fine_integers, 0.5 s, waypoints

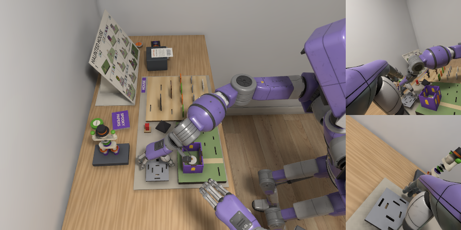R 705 60 45, 0 -1 -100, 100 7 0, 96, tips 15 -11 124, 24 104 125, 6 104 125, -10 40 66. L 498 248 230, 12 -56 -82, -70 53 -47, 96, tips 15 12 123, 21 -106 124, 4 -106 125, -13 -107 122. Base. Camera 629 485 887, 2 -62 -78, -100 -4 0
70498,6002,4535,21373,22989,-93,9600,1503,-1066,12351,2414,10446,12465,604,10393,12511,-993,4026,6564,49796,24802,23007,11558,-26412,8983,9600,1506,1200,12308,2107,-10568,12423,399,-10622,12529,-1252,-10687,12155,0,0,0

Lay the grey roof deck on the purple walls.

70532,5985,2888,21356,22987,31,9556,1515,-1006,12367,2408,10454,12462,583,10397,12589,-993,4055,6571,49787,24815,23025,11557,-26417,8987,9600,1506,1200,12308,2107,-10568,12423,399,-10622,12529,-1252,-10687,12155,27,-12,4
